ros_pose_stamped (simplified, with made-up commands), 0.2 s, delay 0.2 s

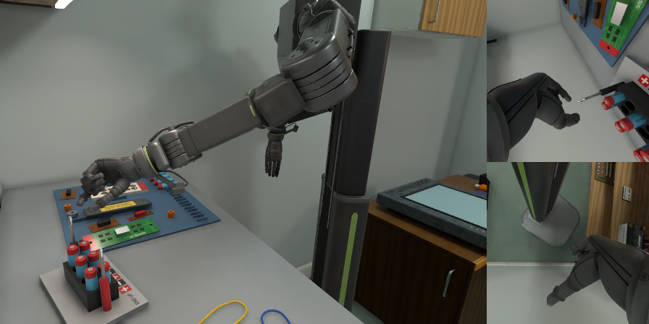R 87 -248 864, -5 -60 -80, 10 79 -60, 81, tips 13 -10 103, 18 89 104, 3 90 105, -11 90 102, -24 88 86. L 550 444 1011, 55 66 -51, -77 64 -1, 16, tips 12 -20 104, 13 -59 105, 6 -37 63, -8 -34 56, -18 -33 50. Base. Camera 298 1018 1285, -6 -95 -31, -100 5 3
right_pose: {position: {x: 0.0866, y: -0.2485, z: 0.8644}, orientation: {x: -0.056, y: -0.946, z: 0.318, w: 0.006}}
right_gripper: {position: 0.0806}
right_thumb: {thumb_x: 0.0126, thumb_y: -0.0104, thumb_z: 0.1033}
right_index: {index_x: 0.0177, index_y: 0.0890, index_z: 0.1043}
right_middle: {middle_x: 0.0033, middle_y: 0.0896, middle_z: 0.1053}
right_ring: {ring_x: -0.0105, ring_y: 0.0899, ring_z: 0.1022}
right_little: {little_x: -0.0237, little_y: 0.0879, little_z: 0.0858}
left_pose: {position: {x: 0.5502, y: 0.4438, z: 1.0109}, orientation: {x: -0.373, y: 0.784, z: 0.207, w: 0.450}}
left_gripper: {position: 0.0157}
left_thumb: {thumb_x: 0.0124, thumb_y: -0.0195, thumb_z: 0.1041}
left_index: {index_x: 0.0130, index_y: -0.0588, index_z: 0.1055}
left_middle: {middle_x: 0.0055, middle_y: -0.0369, middle_z: 0.0626}
left_ring: {ring_x: -0.0081, ring_y: -0.0340, ring_z: 0.0555}
left_little: {little_x: -0.0180, little_y: -0.0327, little_z: 0.0502}
base: {forward: 0.0000, left: 0.0000, turn_left: 0.000}

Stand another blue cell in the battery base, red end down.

right_pose: {position: {x: 0.0866, y: -0.2489, z: 0.8643}, orientation: {x: -0.056, y: -0.947, z: 0.318, w: 0.006}}
right_thumb: {thumb_x: 0.0125, thumb_y: -0.0103, thumb_z: 0.1033}
left_pose: {position: {x: 0.5271, y: 0.3403, z: 1.0063}, orientation: {x: -0.340, y: 0.804, z: 0.186, w: 0.452}}
left_gripper: {position: 0.0162}
left_thumb: {thumb_x: 0.0126, thumb_y: -0.0189, thumb_z: 0.1041}
left_index: {index_x: 0.0129, index_y: -0.0593, index_z: 0.1054}
left_middle: {middle_x: 0.0055, middle_y: -0.0369, middle_z: 0.0621}
left_ring: {ring_x: -0.0081, ring_y: -0.0340, ring_z: 0.0556}
left_little: {little_x: -0.0179, little_y: -0.0327, little_z: 0.0502}
base: {forward: 0.0001, left: 0.0000, turn_left: 0.000}
